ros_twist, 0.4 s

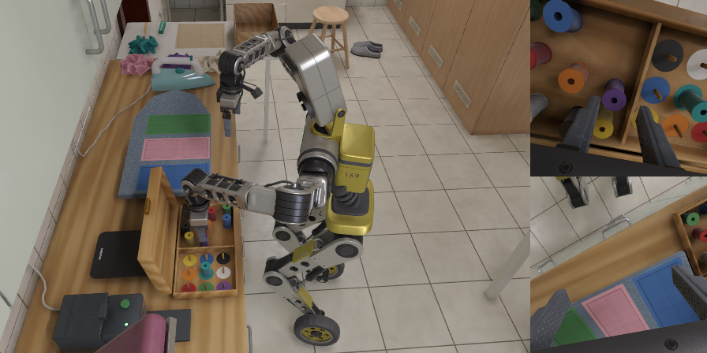R 336 59 260, 0 0 -100, 0 100 0, 110. L 361 371 77, -1 0 -100, -26 96 1, 40. Base. Camera 51 1153 1128, 11 -70 -70, -98 -18 3

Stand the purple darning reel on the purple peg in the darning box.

right_twist: {linear: {x: 0.000, y: 0.000, z: 0.000}, angular: {x: 0.00, y: 0.00, z: 0.00}}
right_gripper: {position: 0.110}
left_twist: {linear: {x: 0.002, y: -0.009, z: -0.069}, angular: {x: 0.00, y: 0.00, z: 0.00}}
left_gripper: {position: 0.040}
cmd_vel: {linear: {x: 0.000, y: 0.000}, angular: {z: 0.000}}
